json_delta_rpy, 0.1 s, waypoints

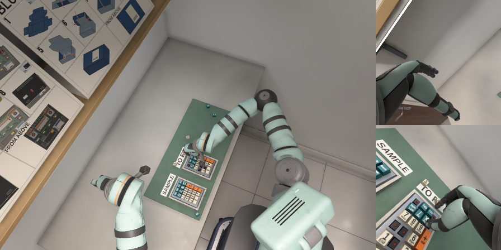R 453 -258 909, -18 -1 -98, 98 -1 -18, 19, tips 13 17 105, 13 60 106, 6 37 60. L 568 70 1302, 0 0 -100, -100 0 0, 81, tips 13 10 103, 18 -89 104, 3 -90 105. Base. Camera 262 160 2113, 20 -41 -89, -92 -40 -3

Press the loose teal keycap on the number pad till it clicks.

{"right": {"position": {"x": -15.1, "y": -1.7, "z": -0.4}, "rotation": {"roll": 0.4, "pitch": -0.4, "yaw": 0.0}, "thumb": {"thumb_x": -0.3, "thumb_y": 0.6, "thumb_z": -1.0}, "index": {"index_x": -0.3, "index_y": 0.9, "index_z": -1.0}, "middle": {"middle_x": 0.0, "middle_y": 0.0, "middle_z": 1.1}}, "left": {"position": {"x": -0.5, "y": 0.1, "z": 0.2}, "rotation": {"roll": -0.1, "pitch": 0.2, "yaw": 0.0}}, "base": {"forward": 0.2, "left": 0.0, "turn_left": 0.0}}
